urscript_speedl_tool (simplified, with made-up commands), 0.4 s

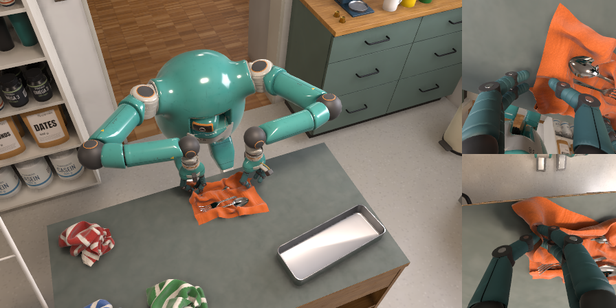R -143 1215 884, 0 100 1, 95 0 33, 0, tips 0 -7 146, 12 5 148, -12 4 147. L 72 1195 905, 1 100 1, -75 1 -66, 30, tips 0 24 145, 12 -23 147, -12 -23 147. Base. Camera 2101, -1 76 66, 100 1 0

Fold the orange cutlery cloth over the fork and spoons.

right: speedl(in_tool([0.000, 0.000, 0.000, 0.00, 0.00, 0.00]), a=5)
right: rq_move(255)
right: set_thumb([0.000, 0.000, 0.000])
right: set_index([0.000, 0.000, 0.000])
right: set_middle([0.000, 0.000, 0.000])
left: speedl(in_tool([-0.008, 0.018, 0.044, -0.01, -0.01, 0.39]), a=5)
left: rq_move(195)
left: set_thumb([0.000, 0.000, 0.000])
left: set_index([0.000, 0.000, 0.000])
left: set_middle([0.000, 0.000, 0.000])
set_base([0.000, 0.000, 0.000])
